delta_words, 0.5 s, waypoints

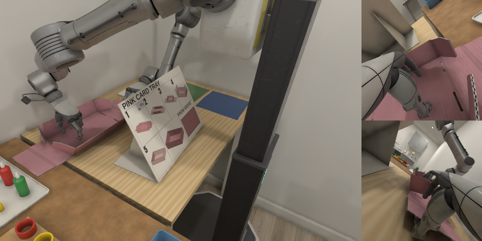R -199 603 1014, -27 85 -46, -42 -53 -73, 30, tips 14 18 123, 17 82 124, 7 47 80, -11 43 71. L -398 601 783, 0 100 0, -93 0 37, 44, tips 12 -9 131, 16 -91 133, 6 -47 81, -11 -43 71. Base. Camera 630, 4 54 84, 100 -7 0

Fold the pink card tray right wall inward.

R right 0 close 1t500501499i500501500m500500500r500500500 L down 15 away 1 tipaway 0 open 13t498508502i500490503m501500500r500500500 B500500500
